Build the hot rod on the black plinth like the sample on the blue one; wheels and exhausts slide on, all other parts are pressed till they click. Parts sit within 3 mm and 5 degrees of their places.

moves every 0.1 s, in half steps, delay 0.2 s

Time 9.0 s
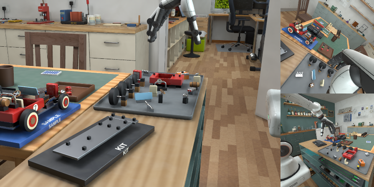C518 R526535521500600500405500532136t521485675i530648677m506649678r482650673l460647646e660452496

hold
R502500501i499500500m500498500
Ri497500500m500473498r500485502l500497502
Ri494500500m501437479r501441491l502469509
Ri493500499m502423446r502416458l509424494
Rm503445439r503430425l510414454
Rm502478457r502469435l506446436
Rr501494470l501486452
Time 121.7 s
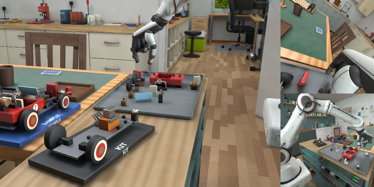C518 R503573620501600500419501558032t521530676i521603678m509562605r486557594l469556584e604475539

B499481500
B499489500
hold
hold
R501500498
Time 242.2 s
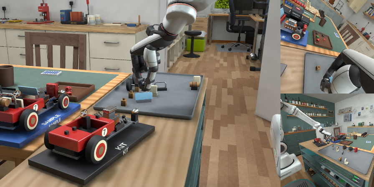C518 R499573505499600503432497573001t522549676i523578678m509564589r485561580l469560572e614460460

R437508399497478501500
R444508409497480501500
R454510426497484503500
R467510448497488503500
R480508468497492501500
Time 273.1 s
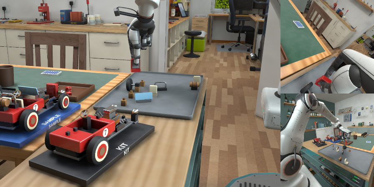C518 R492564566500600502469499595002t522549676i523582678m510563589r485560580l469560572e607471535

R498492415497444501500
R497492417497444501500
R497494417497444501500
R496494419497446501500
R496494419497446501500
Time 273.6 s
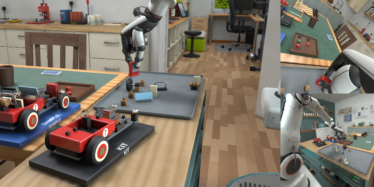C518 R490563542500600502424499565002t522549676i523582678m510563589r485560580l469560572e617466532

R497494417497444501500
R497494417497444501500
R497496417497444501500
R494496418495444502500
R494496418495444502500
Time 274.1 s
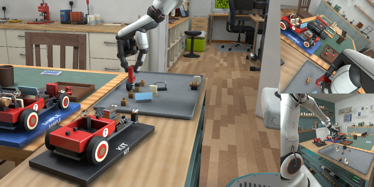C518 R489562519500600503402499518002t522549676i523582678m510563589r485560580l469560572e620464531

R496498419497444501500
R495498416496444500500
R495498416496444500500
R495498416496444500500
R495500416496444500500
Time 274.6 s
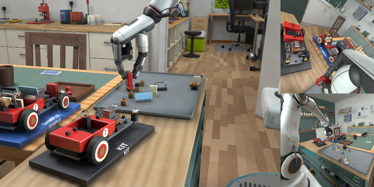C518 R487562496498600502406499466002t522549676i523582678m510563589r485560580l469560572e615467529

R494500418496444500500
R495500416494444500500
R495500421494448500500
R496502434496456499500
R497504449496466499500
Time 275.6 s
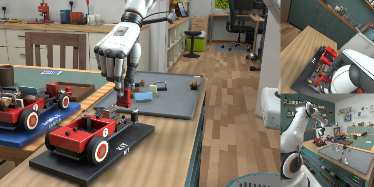C518 R485567464499600500453499412002t522549676i523582678m510563589r485560580l469560572e595480521

R503516503
hold
R502500501
hold
hold
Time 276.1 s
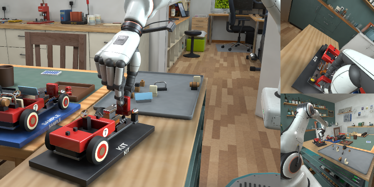C518 R485572464498600499453498412002t522549676i523582678m510563589r485560580l469560572e594481521

R502498501498502499500
R499500502
R501504503
R502506501
R502506501
R502506501
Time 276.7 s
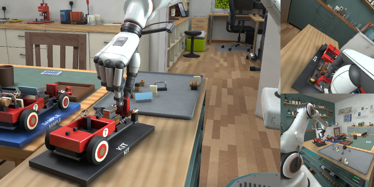C518 R485573464499600498452498412002t522549676i523582678m510563589r485560580l469560572e594481521

R504506501
R504506501501500498500
hold
hold
R504500501
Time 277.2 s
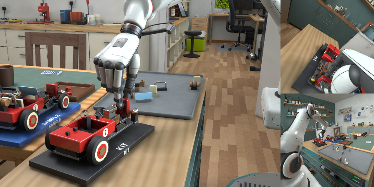C518 R485573464499600498452498412002t521549676i523582678m510563589r485560580l469560572e593482521

R504494501
R504490501
R504486501
R501488503
hold
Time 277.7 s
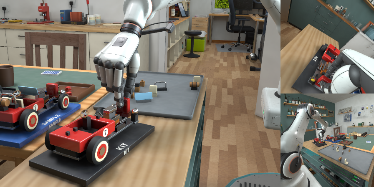C518 R485572464499600498452498412002t521549676i523582678m510563589r485560580l469560572e594481521

hold
hold
R504500501497500501500
R503502503495502502500
R503506503
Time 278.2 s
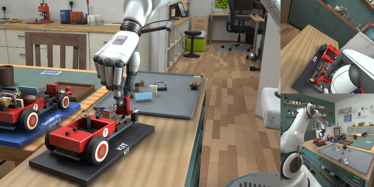C518 R485572464499600498452498412002t521549676i523582678m510563589r485560580l469560572e594481521

R504508501
R502508501
R502506501t501512497i502486495m500501500r500501499
hold
hold
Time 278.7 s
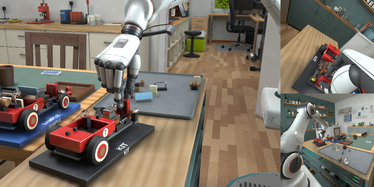C518 R485574464499600496451496413002t521549676i523582678m510563589r485560580l469560572e594481521

hold
R502498501
Rt501510498i502490497
Rt500503499i500497499
Rt500499500i500501500
Ri500501500
Rt500498500i500502500
Rt500498500
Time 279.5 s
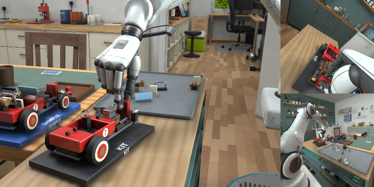C518 R485575464499600496451496413005t521547676i523583678m510564589r486561579l469560572e594481521

Rt500495500i499507500m500499502r500499502l500499502
Rm499501505l500500504
Rm499500507r500497508l500498505
Rt501500500m500496508r500498506l502497508
Rm500498509r500499504l501498505
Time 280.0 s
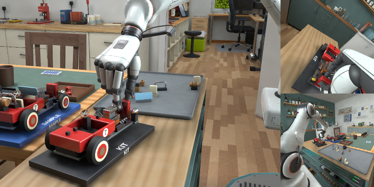C518 R485575464499600496451496413014t521542676i522591678m509564594r486559583l468559576e594481521

Rt500501500r500500503
R502494501m499502505r500500503l500500502
R502478501m500500503l501500502
R502460501r500500503l501500502
R501458498m500500502r500500503l501500502
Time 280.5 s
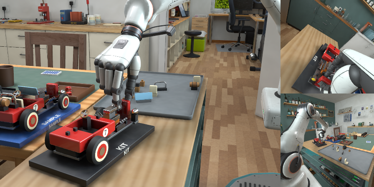C518 R485574464499600496451496413013t521543676i522591678m509562603r486558589l469556582e594481521

R500468496l500499501
R493482486r500499502l500499501
R489492478
R491502479
R496504488l501500500
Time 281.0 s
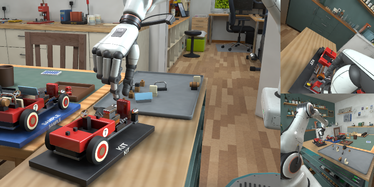C518 R483566461499600496451496413012t521543676i522591678m509562606r486557593l469556584e594482520

R499512497
R502520501
R502526501
R502538501
R503544503t499497501
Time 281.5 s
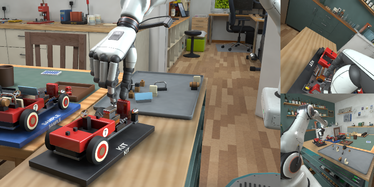C518 R482568459498600496451496413010t522545676i522591678m509562606r486557594l470556584e592483519

R504548501t499496502
R503538499
R503524499t498496502
R503508499
R502496501t499495502
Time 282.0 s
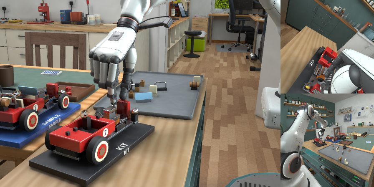C518 R482568459499600498451498413011t522544676i522591678m509562606r486557594l470556584e592484519

R505490504
R508486512
R511486520t500500499
R516496526t501502499
R513512520t501502499
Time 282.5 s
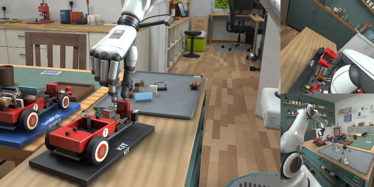C518 R483567461499600496451496413015t521540678i522591678m509562606r486557594l470556584e594482520

R509528510
R505536504t500501500
R503534503
R504522501
hold
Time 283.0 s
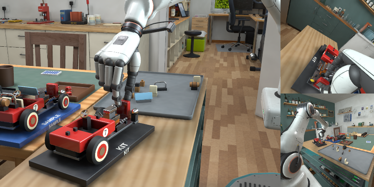C518 R485574464499600496451496413013t521542677i522591678m509562606r486557594l470556584e594481521

hold
Rt500504500i500496500
Rt500506500i500494500
Rt500506500i500494500
Rt500506500i501493500
Rt500501500i501493500
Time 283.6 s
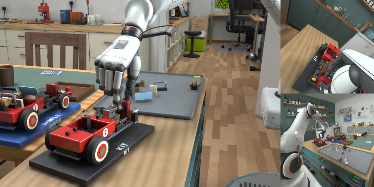C518 R485575464499600496451496413007t521546677i522586679m509562606r486557594l470556584e594481521

Rt500500499i501493499
Rt500506498i500496498m500500499
Rt501513497i501492497m500500496r500501497l500500498
Rt501518495i502488495m500499495r500500496l501500496
Ri502486495m500500495r500500496
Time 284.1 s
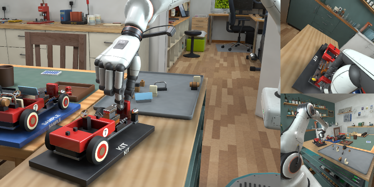C518 R485575464499600496451496413004t521546677i522581679m509562606r486557594l470556584e594481521

Rm500500495r500500496l501501496
R500494500m500500496r500500496l501501496
R500490500m500500496r500501496
R502488501m500500496r500501496l500501497
Rm500500496r500501496l500501497
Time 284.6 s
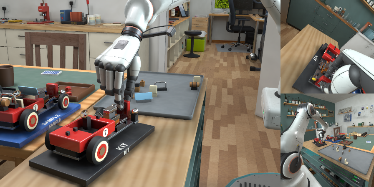C518 R485575464499600496451496413002t521548677i523581678m509562598r486557587l470557578e594481521

R502488501m500500496r499501496l500501497
Rm500500496r499501497l500501497
hold
Rm500501497r500502498l500501498
Rt501512497i502490497l500501499
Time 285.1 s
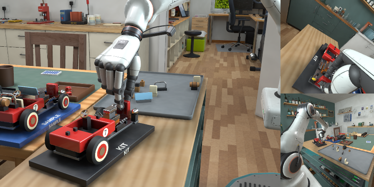C518 R485575464499600496451496413002t521548677i523581678m509563592r486558581l469558573e594481521

Rt500504499i500497499m500500501r500500501l500500501
Rt500499500i500501500
R502492501t500499500r500499501
Rt500499500i500502500
Rt500499500i499503500
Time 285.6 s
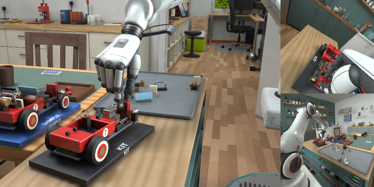C518 R485573464498600496451496413005t521546677i523582678m509563591r486559581l469559574e594481521

Rt500496499i499507500m500499502r500499502l501499501
Rt500493499i499508500m500499507r500497504l500500504
Rt500496499m500500506r500499508l501498507
Rt500499500m499500506r500500507l500499505
Rm499501505r500500504l500500504
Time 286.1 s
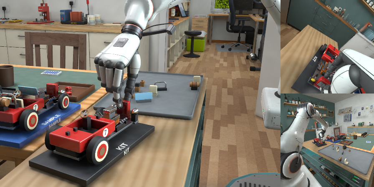C518 R485573464499600496451496413014t521541677i522590678m509562596r486556584l469558576e594481521

Rm500500503r500500503l500500502
Rt500501500m500500503r500500503l501500502
Rm500500503
R502494501r500500502l501499502
R502484501m500500503
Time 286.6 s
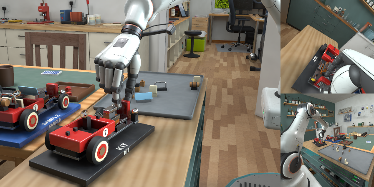C518 R485574464499600496451496413014t521541677i522592678m509562602r486557592l469557582e594481521

R502470501t500497500i499502500
R504454501t500495500i499505500l500499501
R503448503
R506456513500498500500i500503500
R510472528500496500500
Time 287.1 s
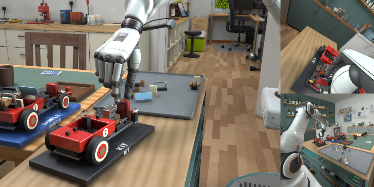C518 R485567464498600496451496413019t521538677i521595678m509562606r486557593l470555584e596479522

R518484552500492500500
R524488574501488498500
R531494594501486498500
R535500607503484499500
R537504612503482499500
